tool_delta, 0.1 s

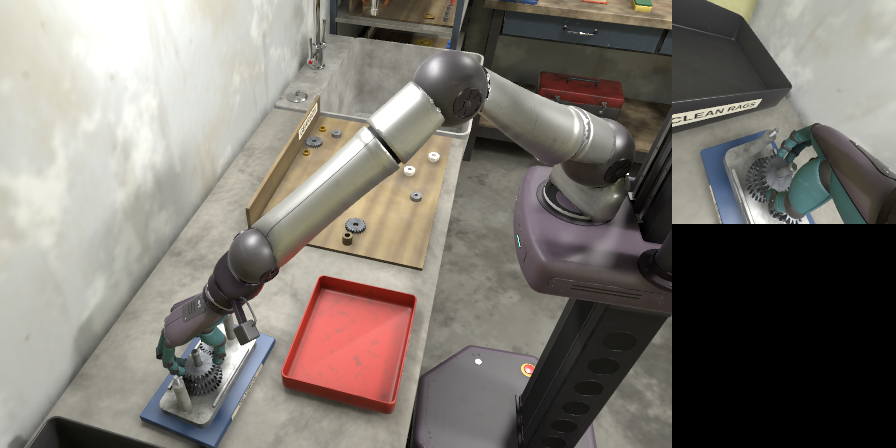R -216 748 474, -1 100 -1, -97 -1 -24, 42, tips 15 16 124, 24 73 125, 6 73 126, -10 43 56, -22 42 51. Base. Camera 1697, 1 68 73, 100 -1 0

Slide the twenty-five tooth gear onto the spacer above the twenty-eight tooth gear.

R500500499500500500502t500498500i500502500m500502500r500500500l500500500 B500500500
